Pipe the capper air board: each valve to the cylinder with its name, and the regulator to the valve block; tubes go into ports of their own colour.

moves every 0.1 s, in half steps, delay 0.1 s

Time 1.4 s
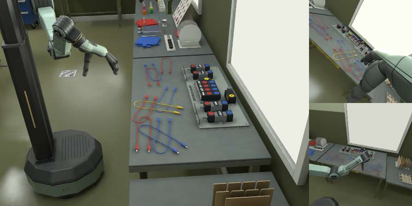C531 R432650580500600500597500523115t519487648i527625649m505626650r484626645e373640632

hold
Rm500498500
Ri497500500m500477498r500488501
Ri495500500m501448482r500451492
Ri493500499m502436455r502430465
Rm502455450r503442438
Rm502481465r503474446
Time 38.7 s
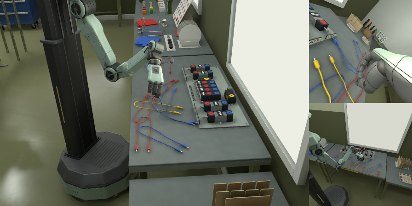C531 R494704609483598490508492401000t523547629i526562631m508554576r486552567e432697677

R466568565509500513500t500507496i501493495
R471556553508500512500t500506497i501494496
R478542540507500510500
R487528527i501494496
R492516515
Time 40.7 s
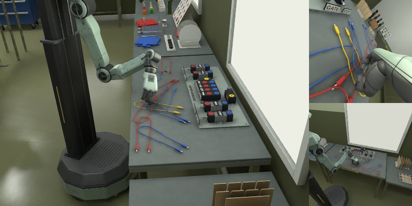C531 R484723628470595497509500400009t522537628i523576630m508553589r486549580e420702686

R500476500
R504462498497500495500
R511448495491498487500
R525438483482500473500
R539434471471500461500
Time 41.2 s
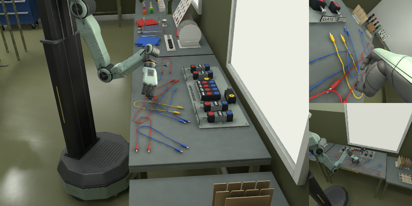C531 R486713626478597492510494401009t522536628i523576630m508553589r486549580e421701686

R546434467466500455500
R544434468467500454500
R531428477470500459500
R513424491475500468500
R492436506
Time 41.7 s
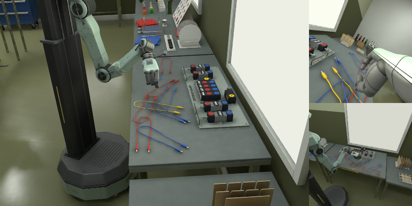C531 R498693618516592464501464407009t522536628i523576630m508553589r486549580e418702687

R477456516499500498500
R479472515502500504500
R487484509502500504500
R494494505502500504500
hold
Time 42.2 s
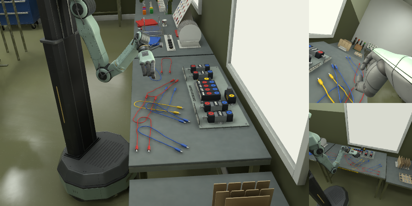C531 R493683621517591463500462407009t522536628i523576630m508553589r486549580e419702688

hold
hold
B500500499
B500500494
B500500487
B500500481
